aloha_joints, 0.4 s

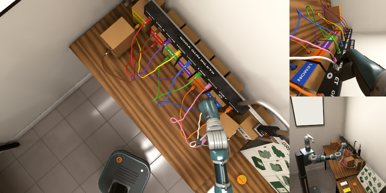R joints 102 41 -95 74 85 -40 -45, 766 -178 314, 66 -28 -70, 40 92 0, 5, tips 15 32 124, 18 58 126, 6 45 63, -10 43 56, -22 42 51. Torso joints 729. Base. Camera 569 88 1338, 8 3 -100, 43 -90 1
[1.773, 0.723, -1.652, 1.296, 1.479, -0.697, -0.777, 0.05, 0.015, 0.032, 0.124, 0.018, 0.058, 0.126, 0.006, 0.045, 0.063, -0.010, 0.043, 0.056, -0.022, 0.042, 0.051, 0.729, 0.000, 0.000, 0.000]

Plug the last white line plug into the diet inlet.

[1.738, 0.710, -1.646, 1.231, 1.507, -0.703, -0.797, 0.00, 0.018, 0.049, 0.119, 0.019, 0.042, 0.120, 0.006, 0.045, 0.063, -0.010, 0.044, 0.056, -0.021, 0.042, 0.051, 0.729, 0.000, 0.000, 0.000]
